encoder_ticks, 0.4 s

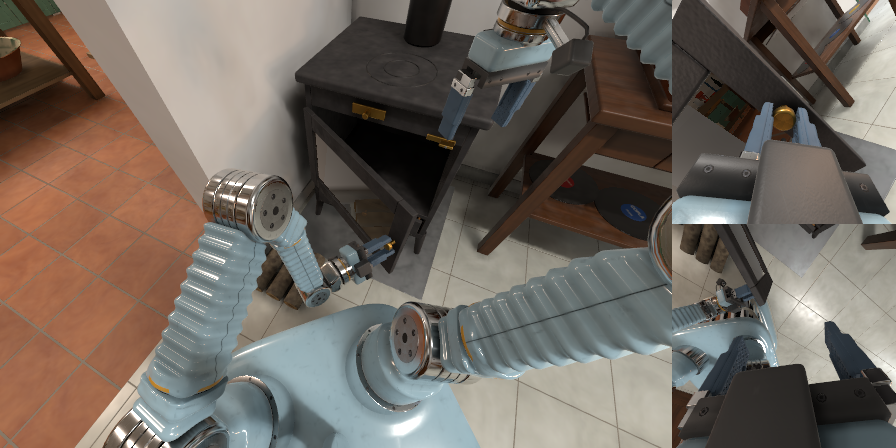R joints 21 -14 14 90 -17 101 -10, 317 -362 815, 0 0 -100, 0 -100 0, 94. L joints -43 70 -3 126 -35 -87 -67, 319 -266 465, 19 -98 3, -55 -14 -82, 27. Torso joints 175. Camera 40 -25 1067, 53 -19 -83, -33 -94 0
2282,1890,2210,3067,1857,3198,1931,94,1555,2846,2015,3486,1650,1055,1287,27,175

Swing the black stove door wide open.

2283,1889,2210,3068,1857,3197,1930,94,1635,2792,1864,3586,1358,993,1303,0,176
